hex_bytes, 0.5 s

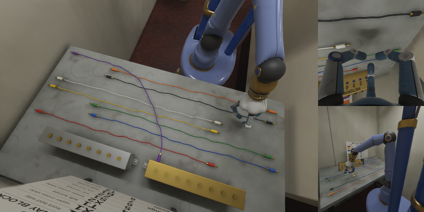R 372 589 157, 15 92 -37, 63 -38 -68, 24, tips 0 -20 133, 17 10 133, -18 10 132. Base. Camera 676, 2 94 35, 100 -2 0

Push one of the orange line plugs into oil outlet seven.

E28A969357AEA933FED4E800800800800800800800800800800800800
